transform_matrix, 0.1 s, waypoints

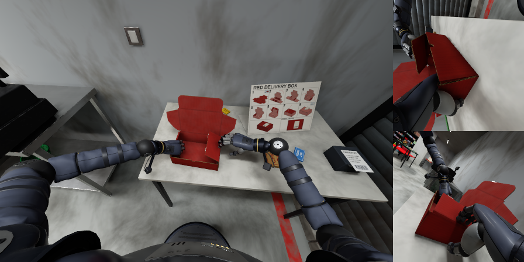R 496 -121 95, 16 49 -86, 28 81 52, 59, tips 15 10 124, 21 82 125, 4 85 126, -12 84 122, -28 87 109. L 536 144 24, 68 4 -73, 6 99 11, 4, tips 15 -42 122, 21 -61 123, 4 -61 124, -12 -60 121, -27 -63 109. Base. Camera 126 3 647, 66 4 -75, 6 -100 0
right matrix: -0.945 0.283 0.165 0.496 0.327 0.807 0.491 -0.121 0.006 0.518 -0.855 0.095; gripper: 0.059; thumb: 0.015 0.010 0.124; index: 0.021 0.082 0.125; middle: 0.004 0.085 0.126; ring: -0.012 0.084 0.122; little: -0.028 0.087 0.109
left matrix: -0.733 0.057 0.678 0.536 0.114 0.993 0.039 0.144 -0.670 0.106 -0.734 0.024; gripper: 0.004; thumb: 0.015 -0.042 0.122; index: 0.021 -0.061 0.123; middle: 0.004 -0.061 0.124; ring: -0.012 -0.060 0.121; little: -0.027 -0.063 0.109
base: 0.000 0.000 0.000

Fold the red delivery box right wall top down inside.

right matrix: -0.951 0.266 0.159 0.499 0.310 0.808 0.502 -0.108 0.005 0.526 -0.850 0.086; gripper: 0.060; thumb: 0.015 0.009 0.124; index: 0.021 0.084 0.125; ring: -0.012 0.085 0.122
left matrix: -0.708 0.059 0.704 0.537 0.113 0.993 0.030 0.148 -0.697 0.101 -0.710 0.014; gripper: 0.000; thumb: 0.020 -0.073 0.104; index: 0.020 -0.047 0.119; middle: 0.005 -0.055 0.121; ring: -0.012 -0.056 0.120; little: -0.027 -0.064 0.110
